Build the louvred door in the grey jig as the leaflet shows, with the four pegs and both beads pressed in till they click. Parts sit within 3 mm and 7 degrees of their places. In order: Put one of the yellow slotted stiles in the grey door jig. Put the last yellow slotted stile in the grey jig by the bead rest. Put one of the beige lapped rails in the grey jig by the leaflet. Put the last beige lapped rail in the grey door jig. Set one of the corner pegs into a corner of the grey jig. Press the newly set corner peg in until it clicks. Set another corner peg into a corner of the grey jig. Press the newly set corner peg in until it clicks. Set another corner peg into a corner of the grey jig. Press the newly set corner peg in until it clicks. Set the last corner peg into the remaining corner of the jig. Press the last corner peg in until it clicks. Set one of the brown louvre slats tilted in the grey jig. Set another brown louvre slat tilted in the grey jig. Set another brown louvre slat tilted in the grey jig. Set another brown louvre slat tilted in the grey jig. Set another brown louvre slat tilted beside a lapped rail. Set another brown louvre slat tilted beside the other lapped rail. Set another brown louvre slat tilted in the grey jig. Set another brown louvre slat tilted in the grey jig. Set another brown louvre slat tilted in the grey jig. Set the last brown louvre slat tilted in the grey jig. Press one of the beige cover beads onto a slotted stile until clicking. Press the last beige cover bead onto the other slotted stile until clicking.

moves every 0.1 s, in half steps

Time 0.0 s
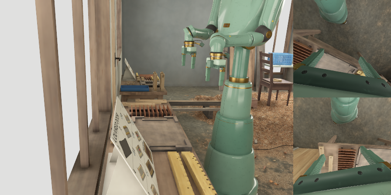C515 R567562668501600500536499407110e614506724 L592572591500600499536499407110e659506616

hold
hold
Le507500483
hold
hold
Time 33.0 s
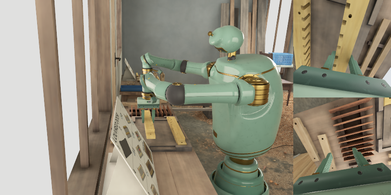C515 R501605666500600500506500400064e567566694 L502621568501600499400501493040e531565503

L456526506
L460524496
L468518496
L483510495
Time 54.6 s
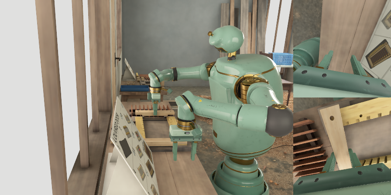C515 R513624613498600499508500400040e547576678 L537620469500600500400500493056e595563427

hold
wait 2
R502508502
R502516502500498500500
R500520500
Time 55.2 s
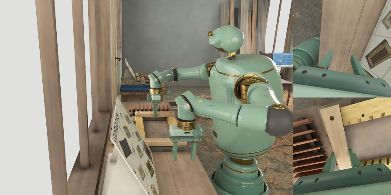C515 R513626613499600499509500400040e547577678 L537620469500600500400500493056e595563427

R500520498e501520494
R500520498
R500516500
R500508500
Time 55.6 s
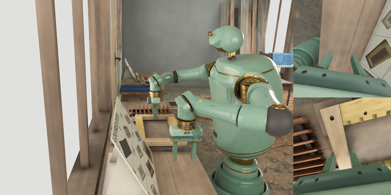C515 R513630612499600499509500400040e548581677 L537619469500600500400500493056e595563427

hold
hold
R502500500500500500516
hold
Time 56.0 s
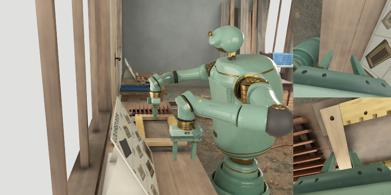C515 R513630612498600500509500400056e548581678 L537620469500600500400500493056e595563427

hold
hold
R500496500
R500484500
R498470502500498500500
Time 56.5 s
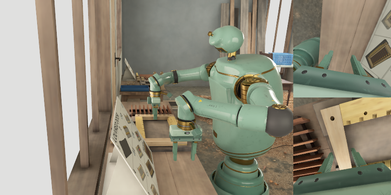C515 R513629613498600499509500400056e548580678 L537620469500600500400500493056e595563427

R483456513500488500500
R466452528500478500500
R454464540500470500500
R449482545500466500468
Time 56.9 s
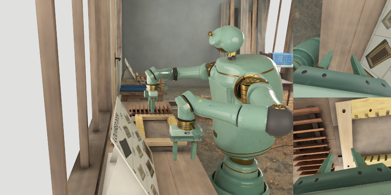C515 R506620618498600499523500403056e548576679 L537620469500600500400500493056e595563427

R446492547500464500500
R444494546502464500500
R444496546502462500500
R444496546500462500500
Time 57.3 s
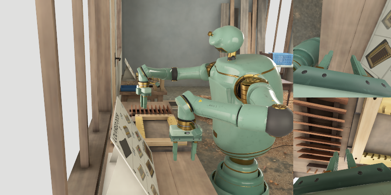C515 R495619628500600499549500413024e547577678 L537620469500600500400500493056e595563427

R444496546500464502500e492514486
R446498547502464502500e489518482
R446498547502464502500e484512479
R444496546502464502500
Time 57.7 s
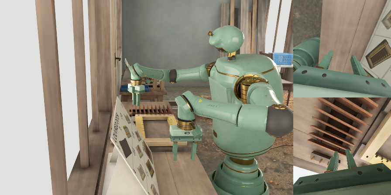C515 R483619638500600499571499429024e545579675 L537620469500600500400500493056e595563427

R442494548502464502500
R442494548502464502500
R442496548502464502500
R442498546502464502500
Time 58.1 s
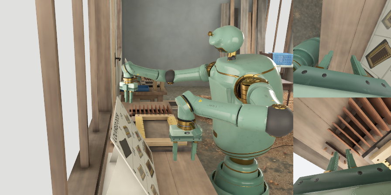C515 R471618648500600499587499451024e540579668 L537619469500600500400500493056e595563427

R442504546502464502500
R447512543502466502500
R466520530502476502500
R483526515504488503500
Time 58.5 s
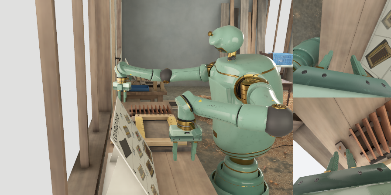C515 R461621657501600498596498473024e533575658 L537620469500600500400500493056e595563427

R493518507
R498506502
hold
hold
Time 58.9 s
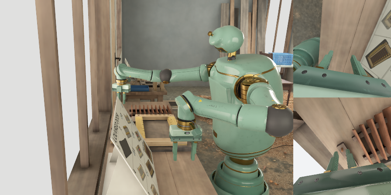C515 R460623657500600500597500474024e533576657 L537620469500600500400500493056e595563427

hold
R502508500
R502518498500500502500
R500522500
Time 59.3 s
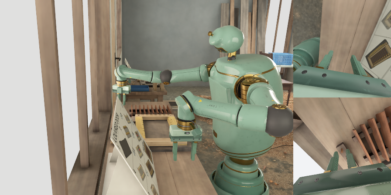C515 R460626657499600500597501474024e533577657 L537620469500600500400500493056e595563427

R500518500
R502512498
hold
R500498502
